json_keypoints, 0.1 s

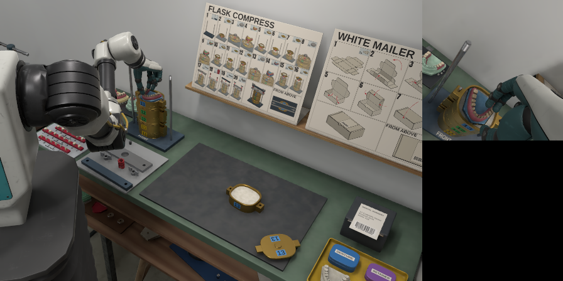R 597 -349 215, -2 -2 -100, 73 -68 0, 28, tips 15 25 124, 24 68 125, 7 68 125, -10 40 65, -22 40 58. Base. Camera -678 -283 934, 78 -19 -59, -20 -98 5
{"arm": {"points": [598.9, -347.2, 335.3, 579.4, -333.3, 215.4, 614.3, -365.6, 215.4], "thumb": [15.1, 25.5, 124.3], "index": [23.8, 67.9, 125.0], "middle": [6.5, 68.4, 125.1], "ring": [-9.7, 40.3, 65.1], "little": [-21.8, 39.5, 57.5]}, "base": [0.0, 0.0, 0.000]}

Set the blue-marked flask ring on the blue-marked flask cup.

{"arm": {"points": [542.5, -343.7, 341.5, 507.0, -317.1, 221.6, 573.7, -374.7, 221.5], "thumb": [15.1, 0.5, 124.3], "index": [23.8, 92.9, 125.0], "middle": [6.5, 92.4, 125.1], "ring": [-9.7, 40.2, 65.2], "little": [-20.9, 39.7, 59.0]}}
